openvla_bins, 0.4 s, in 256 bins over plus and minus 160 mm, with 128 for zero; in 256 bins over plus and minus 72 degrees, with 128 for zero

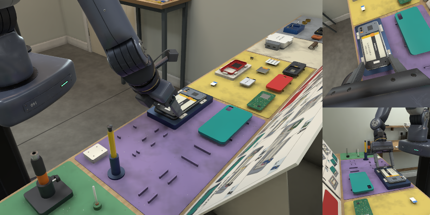R 14 -3 747, 38 46 80, 75 36 -56, 71. Base. Camera 449, -1 -83 -55

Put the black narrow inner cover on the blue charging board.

128 128 128 128 128 128 198 128 128 128
